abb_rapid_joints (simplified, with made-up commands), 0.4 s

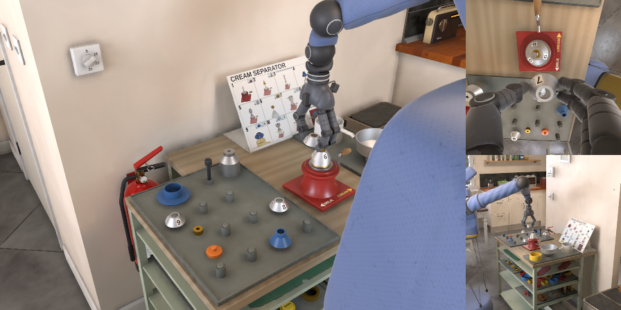R joints 120 32 -118 117 -69 17 -19, 673 -129 226, 0 1 -100, -98 -20 0, 53, tips 0 -38 177, 15 37 178, -15 37 178. Torso joints 663. Base. Camera -289 521 849, 80 -33 -51, -39 -92 -3
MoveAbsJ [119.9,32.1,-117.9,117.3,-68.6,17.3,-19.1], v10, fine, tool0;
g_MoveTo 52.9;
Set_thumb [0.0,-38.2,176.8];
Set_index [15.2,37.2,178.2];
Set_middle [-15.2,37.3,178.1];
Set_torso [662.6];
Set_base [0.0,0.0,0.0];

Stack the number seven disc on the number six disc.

MoveAbsJ [121.0,35.5,-119.8,113.9,-70.4,18.1,-26.3], v200, fine, tool0;
g_MoveTo 38.4;
Set_thumb [0.0,-32.6,175.9];
Set_index [15.2,32.6,177.5];
Set_middle [-15.2,32.6,177.1];
Set_torso [663.8];
